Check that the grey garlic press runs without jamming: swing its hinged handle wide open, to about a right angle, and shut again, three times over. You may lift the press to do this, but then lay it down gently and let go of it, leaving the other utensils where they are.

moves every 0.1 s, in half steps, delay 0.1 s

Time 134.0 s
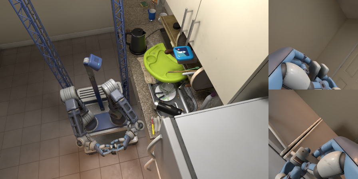C557 R460792329596485524524496403000t514532604i514548605m505538553r492536547e384766411 L461788330404495474473514595020t513483604i513438605m505464562r491467556e452766424

L553498518496502494500
L549494517493504485500
L529488512490508477500
L507484509486510471500
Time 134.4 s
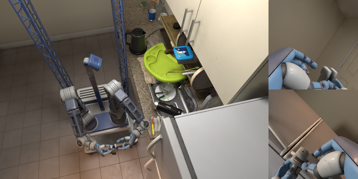C557 R460792329596485524524496403000t514532604i514548605m505538553r492536547e384766411 L472788333403499475476518595019t513483604i513438605m505464562r491467556e458766422

L496484506484510469500
L494484506484510469500
R500498502500500498500 L492482505484512469500
L492482505484512469500
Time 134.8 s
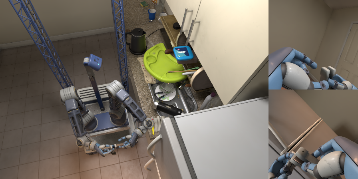C557 R460792329596485524524496403000t514532604i514548605m505538553r492536547e384766411 L472786334404519482489533594019t513483604i513438605m505464562r491467556e460766422

R500498502500500498500 L494482506486510471500
R500498502502500496500t505527486 L494482506486510471500
R500498504502500496500 L492484505484510469500
R498498504500500496500 L492484505484510469500
